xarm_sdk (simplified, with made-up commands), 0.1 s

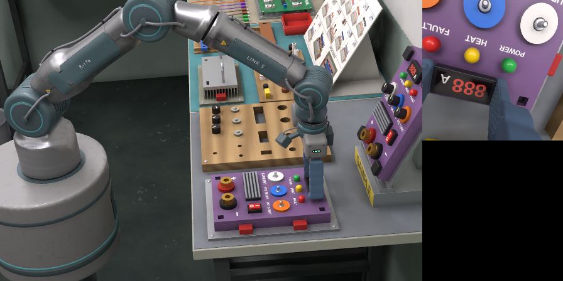R 595 -339 851, 3 9 -100, 29 95 9, 62. Base. Camera 1 -1546 1827, 24 81 -54, 94 -33 -7
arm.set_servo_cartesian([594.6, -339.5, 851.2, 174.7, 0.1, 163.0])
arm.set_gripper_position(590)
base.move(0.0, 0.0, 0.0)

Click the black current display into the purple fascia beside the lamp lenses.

arm.set_servo_cartesian([594.0, -338.8, 848.1, 174.7, 0.1, 163.0])
arm.set_gripper_position(499)
